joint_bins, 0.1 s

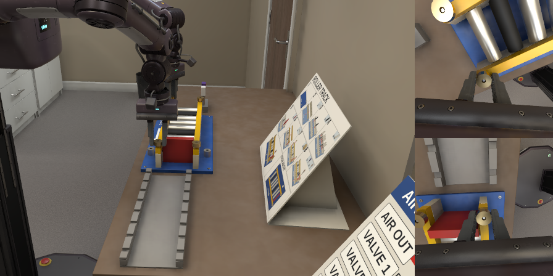R joints 96 19 -117 100 -64 1 78, 429 -57 80, 0 0 -100, -100 -4 0, 24. L joints 96 65 -118 104 -67 -3 -84, 431 339 79, 0 0 -100, -53 -85 1, 25. Torso joints 832. Base. Camera 566 -1103 573, 0 91 -42, 100 1 3

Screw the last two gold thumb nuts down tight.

124 130 133 128 124 124 169 0 131 128 125 129 129 128 86 0 127 128 128 128
